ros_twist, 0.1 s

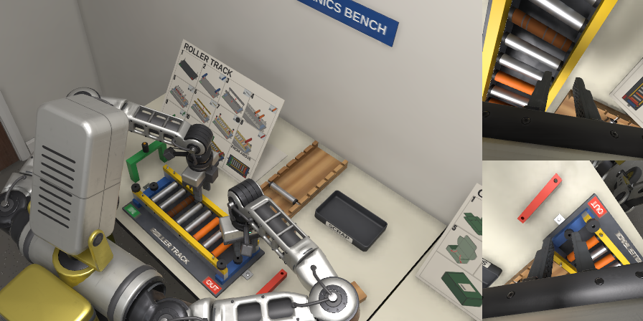R 331 -192 157, 0 0 -100, -76 65 0, 27. L 440 24 109, 0 1 -100, 99 10 0, 32. Base. Camera -204 -545 1208, 55 37 -75, 57 -82 0

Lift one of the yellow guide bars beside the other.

right_twist: {linear: {x: -0.013, y: -0.019, z: 0.026}, angular: {x: 0.00, y: 0.00, z: -1.64}}
right_gripper: {position: 0.027}
left_twist: {linear: {x: 0.005, y: -0.041, z: -0.068}, angular: {x: 0.01, y: 0.01, z: -0.62}}
left_gripper: {position: 0.032}
cmd_vel: {linear: {x: 0.000, y: 0.000}, angular: {z: 0.00}}
